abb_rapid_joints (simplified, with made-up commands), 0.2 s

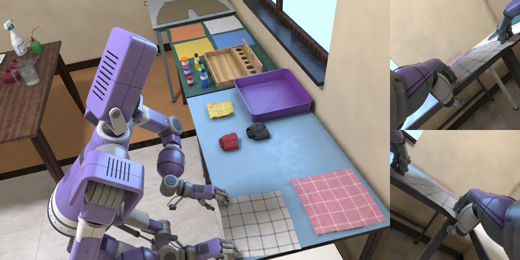R joints -10 22 -3 122 -32 -12 50, 387 -217 756, 59 5 -80, 80 6 59, 41, tips 15 18 124, 21 74 125, 4 75 125, -12 76 122. L joints 62 29 -100 118 -39 -85 93, 387 -12 757, 49 -9 -87, -85 16 -50, 52, tips 15 -14 124, 21 -80 125, 4 -81 125, -12 -80 122. Torso joints 405. Base. Camera 367 -804 1876, -2 75 -66, 99 -9 -13
T_ROB_R: MoveAbsJ [-9.8,22.2,-2.9,122.1,-32.0,-12.3,49.8], v10, fine, tool0;
T_ROB_R: g_MoveTo 41.4;
T_ROB_R: Set_thumb [14.7,18.5,124.2];
T_ROB_R: Set_index [20.9,74.3,125.0];
T_ROB_R: Set_middle [3.8,75.4,125.1];
T_ROB_R: Set_ring [-12.4,75.7,121.6];
T_ROB_L: MoveAbsJ [61.8,29.2,-99.7,118.2,-38.9,-84.7,93.1], v10, fine, tool0;
T_ROB_L: g_MoveTo 51.7;
T_ROB_L: Set_thumb [14.8,-13.7,124.3];
T_ROB_L: Set_index [20.9,-80.1,125.5];
T_ROB_L: Set_middle [3.9,-80.8,125.3];
T_ROB_L: Set_ring [-12.5,-80.2,121.9];
Set_torso [404.7];
Set_base [0.0,0.0,0.0];

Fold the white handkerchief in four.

T_ROB_R: MoveAbsJ [-9.5,22.5,-3.2,121.9,-31.7,-12.8,49.9], v20, fine, tool0;
T_ROB_R: g_MoveTo 38.8;
T_ROB_R: Set_thumb [14.7,18.1,124.4];
T_ROB_R: Set_index [21.5,74.2,125.5];
T_ROB_R: Set_middle [3.3,70.6,124.2];
T_ROB_R: Set_ring [-12.3,75.9,121.6];
T_ROB_L: MoveAbsJ [61.7,29.2,-99.7,117.9,-38.8,-84.5,93.2], v10, fine, tool0;
T_ROB_L: g_MoveTo 51.4;
T_ROB_L: Set_thumb [15.0,-14.2,124.3];
T_ROB_L: Set_index [20.8,-79.4,125.5];
T_ROB_L: Set_middle [4.0,-80.3,125.3];
T_ROB_L: Set_ring [-12.4,-79.9,122.0];
Set_base [-0.1,0.0,0.0];
